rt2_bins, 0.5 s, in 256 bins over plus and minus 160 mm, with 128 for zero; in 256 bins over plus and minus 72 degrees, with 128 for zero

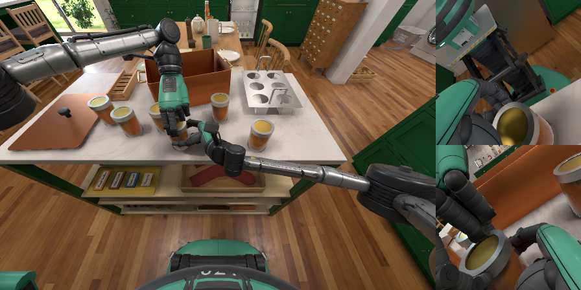R 475 129 52, 15 93 -34, 99 -16 -1, 58, tips 16 11 124, 24 84 125, 6 84 125, -10 42 56, -22 42 51. L 476 131 102, 0 -2 -100, 100 9 0, 63, tips 16 -8 124, 23 -86 125, 6 -85 125, -10 -43 56, -22 -42 51. Base. Head 0 43. Camera 151 0 415, 61 0 -79, 0 -100 0

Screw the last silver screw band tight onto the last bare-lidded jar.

0 128 128 128 128 128 128 140 128 128 128 128 128 128 128 128 128 128 128 128 128 128 128 128 128 128 129 128 87 129 128 128 128 128 128 128 128 128 128 128 128 128 128 128 128 128 128 128 128 128
